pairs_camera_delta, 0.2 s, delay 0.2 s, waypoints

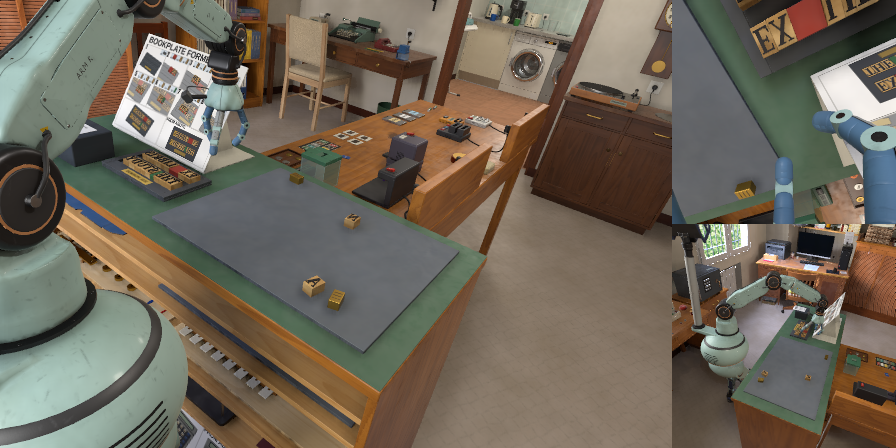R -286 -211 1135, -15 85 51, 0 -52 86, 104, tips 0 -111 126, 33 19 147, -26 15 146. Base. Camera 1412, 14 -85 -51

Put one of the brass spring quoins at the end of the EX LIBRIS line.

position x=+109 y=+23 z=+25 rotation rx=-4.0 ry=+24.8 rz=+14.9 grip=+1 thumb thumb_x=+0 thumb_y=+0 thumb_z=+0 index index_x=+0 index_y=+0 index_z=+0 middle middle_x=+0 middle_y=-1 middle_z=+1 | base forward=-1 left=+0 turn_left=+0.0
